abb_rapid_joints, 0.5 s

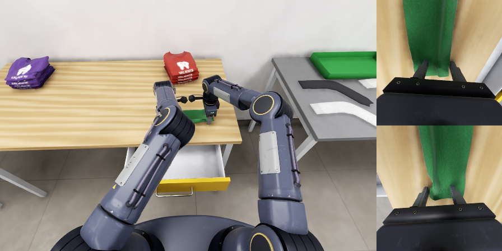R joints 4 76 24 47 -48 66 -70, 660 -126 833, 4 0 -100, 100 9 4, 55. L joints -34 89 -68 53 -125 -66 85, 637 79 834, 4 1 -100, -99 -9 -4, 55. Torso joints 550. Base. Head -2 52. Camera 48 -4 1557, 61 -2 -79, -4 -100 0
T_ROB_R: MoveAbsJ [3.7,75.8,24.1,47.0,-48.5,66.4,-69.8], vmax, fine, tool0;
T_ROB_R: g_MoveTo 54.9;
T_ROB_L: MoveAbsJ [-34.0,88.8,-68.0,53.5,-125.1,-66.0,85.2], vmax, fine, tool0;
T_ROB_L: g_MoveTo 54.7;
Set_torso [550.1];
Set_base [0.0,0.0,0.0];
Set_head [-2.1,52.0];

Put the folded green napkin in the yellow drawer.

T_ROB_R: MoveAbsJ [3.0,77.9,24.2,42.6,-48.0,68.4,-71.6], vmax, fine, tool0;
T_ROB_R: g_MoveTo 31.1;
T_ROB_L: MoveAbsJ [-32.6,89.4,-68.1,51.0,-125.2,-66.5,86.0], vmax, fine, tool0;
T_ROB_L: g_MoveTo 34.9;
Set_base [0.0,0.1,0.0];
